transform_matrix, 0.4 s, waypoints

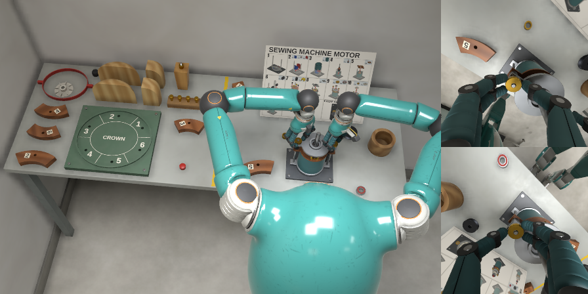R 417 -73 180, 0 0 -100, -70 72 0, 22, tips 0 -20 145, 12 19 147, -12 20 147. L 414 56 179, 1 -1 -100, 56 -83 1, 22, tips 0 20 146, 12 -19 147, -12 -19 147. Base. Camera -562 209 1668, 52 7 -85, 12 -99 -1
right matrix: -0.717 -0.697 0.001 0.417 -0.697 0.717 -0.004 -0.073 0.002 -0.004 -1.000 0.180; gripper: 0.022; thumb: 0.000 -0.020 0.145; index: 0.012 0.019 0.147; middle: -0.012 0.020 0.147
left matrix: 0.830 0.558 0.006 0.414 0.558 -0.830 -0.005 0.056 0.002 0.008 -1.000 0.179; gripper: 0.022; thumb: 0.000 0.020 0.146; index: 0.012 -0.019 0.147; middle: -0.012 -0.019 0.147
base: 0.000 0.000 0.000

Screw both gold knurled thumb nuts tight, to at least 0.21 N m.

right matrix: 0.091 -0.996 0.005 0.417 -0.996 -0.091 -0.001 -0.071 0.001 -0.004 -1.000 0.180; gripper: 0.028; thumb: 0.000 -0.022 0.145; index: 0.012 0.023 0.147; middle: -0.012 0.022 0.147
left matrix: 0.089 0.996 0.002 0.414 0.996 -0.089 0.001 0.057 0.001 0.002 -1.000 0.179; gripper: 0.028; thumb: 0.000 0.023 0.146; index: 0.012 -0.022 0.147; middle: -0.012 -0.021 0.147
